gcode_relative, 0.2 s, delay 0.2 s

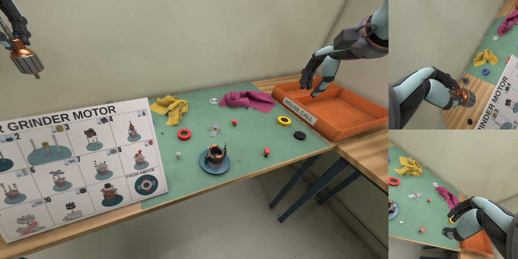R 480 -309 327, 0 0 -100, 99 -13 0, 22, tips 12 22 104, 20 57 105, 5 57 105. L 527 281 419, -1 1 -100, -100 7 1, 14, tips 12 -26 104, 20 -52 105, 4 -54 105. Base. Camera 175 -9 508, 72 -8 -69, -10 -100 2

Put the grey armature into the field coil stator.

T1 G91 G1 X-0.2 Y0.6 Z0.2
T2 G91 G1 X0.0 Y0.0 Z0.0 A-0.1 B-0.2 C0.1 S0.2
